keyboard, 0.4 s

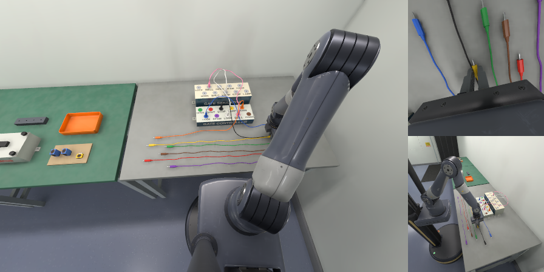R 363 724 414, 18 98 2, 9 0 -100, 11. Base. Camera 740, 0 87 50, 100 0 0

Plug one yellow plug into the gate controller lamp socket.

> d28 r12 w2 x11
